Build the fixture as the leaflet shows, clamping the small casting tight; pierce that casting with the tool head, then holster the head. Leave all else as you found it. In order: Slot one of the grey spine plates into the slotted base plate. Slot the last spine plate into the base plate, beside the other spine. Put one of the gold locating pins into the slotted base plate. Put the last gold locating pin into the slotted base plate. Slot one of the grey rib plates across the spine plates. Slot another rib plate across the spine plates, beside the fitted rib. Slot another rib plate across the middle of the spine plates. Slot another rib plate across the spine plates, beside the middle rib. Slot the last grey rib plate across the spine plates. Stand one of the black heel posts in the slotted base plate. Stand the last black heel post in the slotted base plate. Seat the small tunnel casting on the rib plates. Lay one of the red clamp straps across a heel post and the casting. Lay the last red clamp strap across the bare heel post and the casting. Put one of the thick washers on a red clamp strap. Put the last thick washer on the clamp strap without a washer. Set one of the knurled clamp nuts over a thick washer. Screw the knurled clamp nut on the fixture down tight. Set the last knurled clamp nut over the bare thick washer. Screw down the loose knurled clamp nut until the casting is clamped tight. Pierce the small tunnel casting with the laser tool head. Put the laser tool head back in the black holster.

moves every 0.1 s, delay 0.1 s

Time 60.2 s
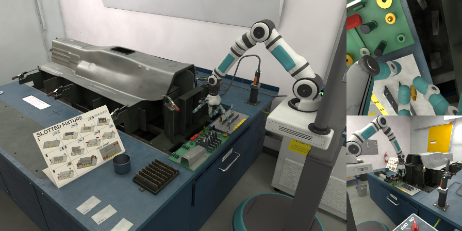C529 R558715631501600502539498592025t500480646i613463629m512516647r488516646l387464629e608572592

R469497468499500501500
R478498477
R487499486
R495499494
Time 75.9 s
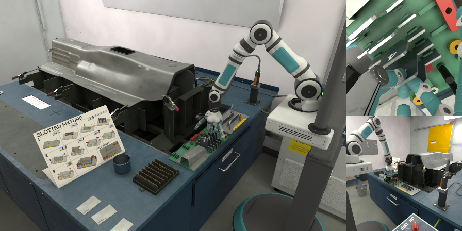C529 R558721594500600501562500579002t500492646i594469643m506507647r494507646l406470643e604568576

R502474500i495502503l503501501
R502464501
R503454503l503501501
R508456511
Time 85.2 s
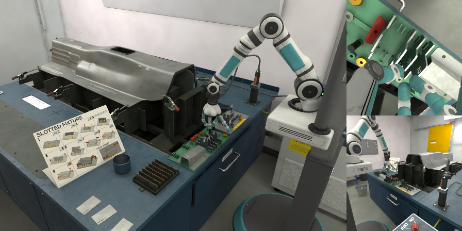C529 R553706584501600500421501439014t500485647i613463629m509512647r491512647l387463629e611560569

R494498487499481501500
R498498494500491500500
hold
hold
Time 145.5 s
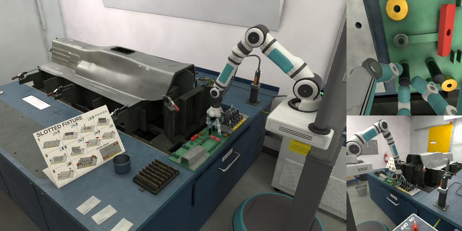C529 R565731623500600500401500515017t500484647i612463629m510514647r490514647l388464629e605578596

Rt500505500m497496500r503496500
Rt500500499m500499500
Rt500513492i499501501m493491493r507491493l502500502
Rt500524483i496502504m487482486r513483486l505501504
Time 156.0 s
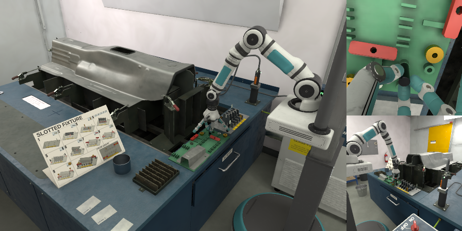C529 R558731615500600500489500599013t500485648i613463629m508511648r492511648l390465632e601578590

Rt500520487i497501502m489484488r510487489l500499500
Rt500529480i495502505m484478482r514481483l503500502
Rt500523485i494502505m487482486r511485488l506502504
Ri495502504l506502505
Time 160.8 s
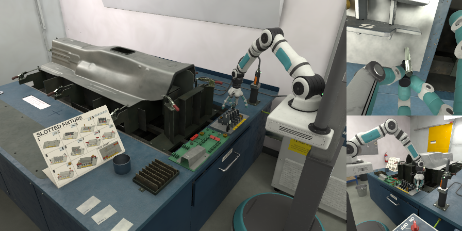C529 R610728690499600502488498599009t500488646i589471645m507510647r493510646l411471645e636588627

R500505499501500501500
R500502499
hold
hold
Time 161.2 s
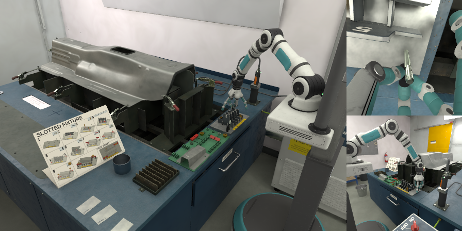C529 R610730690498600503488497599009t500488646i589471645m507510647r493510646l411471645e636589628

R501501499
R501503499
R500504499
R500504499
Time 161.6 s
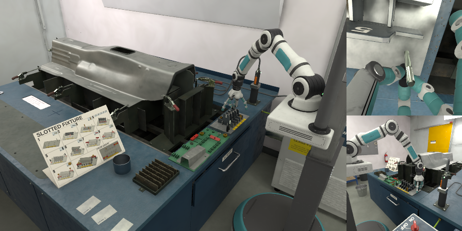C529 R610732690498600503488497599009t500488646i589471645m507510647r493510646l411471645e636590628

hold
hold
hold
R500500499t501528479m484473477r516478480
R500499499t500522485m488479484r512483486
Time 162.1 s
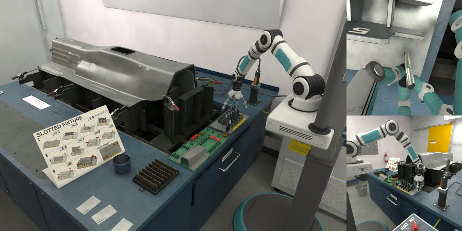C529 R610732690498600503488497599009t500488646i589471645m507510647r493510646l411471645e635590628

Rt500508496m495492496r504494496
Rt500499500m500501500r500501500
hold
Rt500500499m500500499r500500499
Rt500500499m501500499r500500499
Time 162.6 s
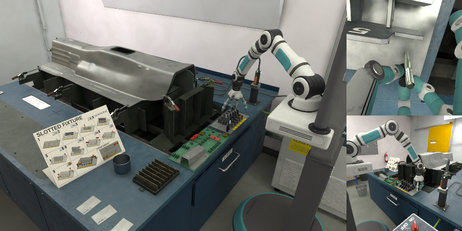C529 R610732690498600503488497599013t500485647i589471645m508512648r492512646l411471645e635590628

Rt500498499m502502499r499502499
Rt500494500i508497496m504505499r497505500l492497496
Rt500493501i515495491r496505501l487496492
Rt500497501i516495490r497503501l487496492
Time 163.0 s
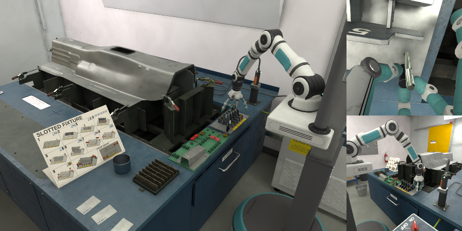C529 R610732690498600503488497599020t500481646i594470643m511515646r490515646l407470643e635590628

Ri514496490m501501501r499501501l487496491
Ri509497493
Ri506498495l493498494
Rl494498495
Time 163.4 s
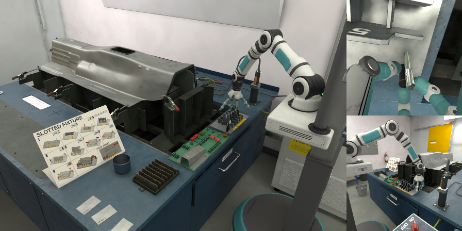C529 R610732690498600503488497599025t500480647i610465632m512517647r488517647l393465634e635590628

Ri502499498
R501498499
R501494499
R501488499
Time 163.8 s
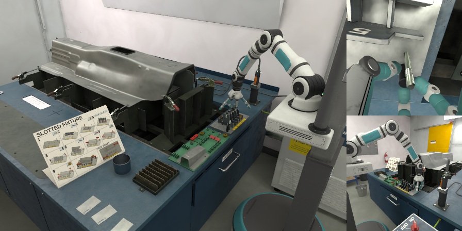C529 R610731690497600503488497599025t500480647i612463630m512517647r488517647l387464629e636589628

R500479499
R500471499
R499461497
R498455495t500498500m501501500r499501500
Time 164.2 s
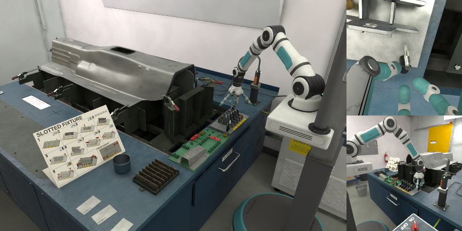C529 R610722690497600503488496599025t500480647i612463629m512517647r488517647l387464629e637584625

R493462485500498500500t500495500m503503500r497504500
R486474475500497500500t500492500m505506500r495507500
R478487463499495499500t500490500m506508500r494508500
R474495454499494499500t500489500m506509500r493509500
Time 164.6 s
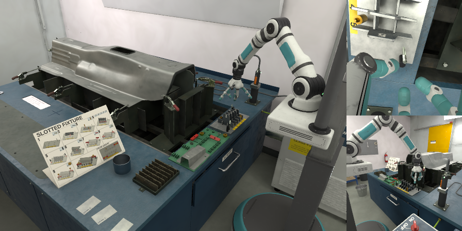C529 R604707680498600503483496599039t500472647i612463629m516522647r484522647l387464629e636571614

R472499450499493500500t500489500m507510500r493509500
R471500450500493500500t500489500m507510500r493510500
R471501449499493500500t500489500m507510500r493510500
R471501449499493500500t500489500m507510500r493510500
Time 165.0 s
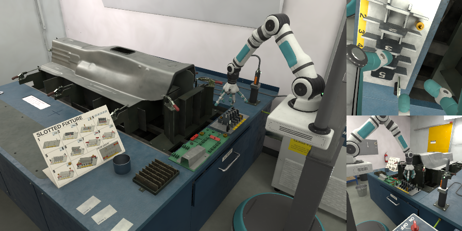C529 R593708661498600503474497597064t500459647i612463629m523532647r477532647l387464629e631566607

R471500450499493500500
R471500450499493500500
R471500450499493500500
R472500450499493500500
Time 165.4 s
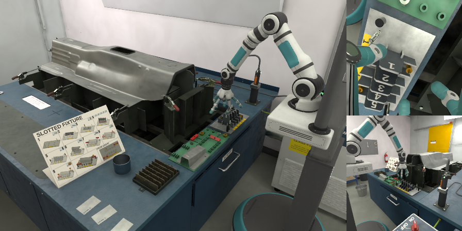C529 R580708639499600502464497593083t500450647i612463629m529540647r471540647l387464629e624563597

R472500450499494501500
R472500450499494501500
R472500450499493500500
R471500450499493500500
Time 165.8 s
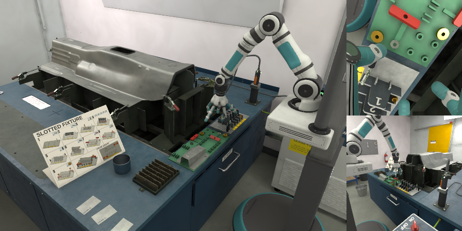C529 R566709614499600502454498589084t500450647i612463629m529540647r471540647l387464629e616561584

R471501450499493500500
R472501450499493500500
R472500451499493500500
R472500451499493501500
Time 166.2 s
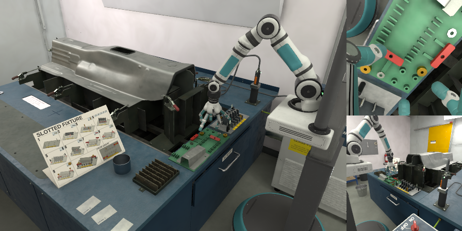C529 R553709592499600501445499584084t500450647i612463629m529540647r471540647l387464629e609563573

R472500450499493501500
R472500450499493500500
R471500450499494500500
R472500451499494500500
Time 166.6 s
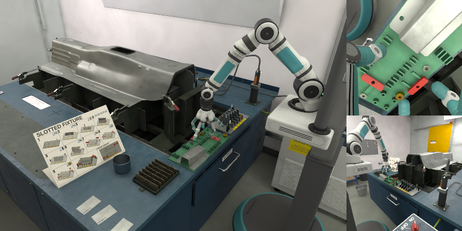C529 R542710573500600501438499578084t500450647i612463629m529540647r471540647l387464629e604565565

R473500452499493500500
R475501456499493500500
R481505467
R489510479499498501500
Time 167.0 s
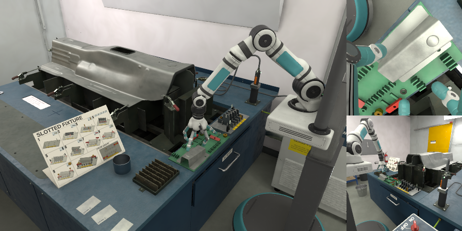C529 R530710553500600500431500572084t500450647i612463629m529540647r471540647l387464629e598570555

R496513491
R499512498500499500500
R501508500
hold
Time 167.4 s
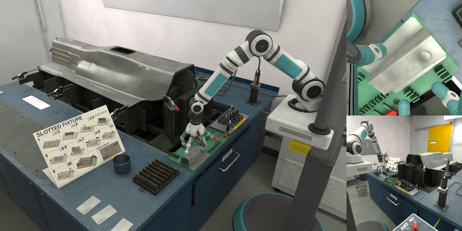C529 R528716550500600500430500571084t500450647i612463629m529540647r471540647l387464629e594575552

hold
hold
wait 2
R502499502
hold
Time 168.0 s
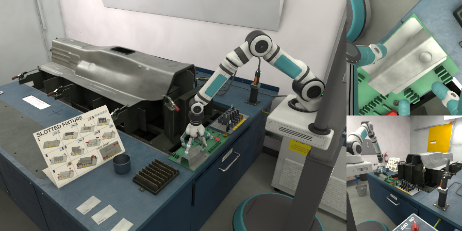C529 R528716550500600500430500571084t500450647i612463629m529540647r471540647l387464629e594576552

hold
hold
R501503502
R500508505
R499515510
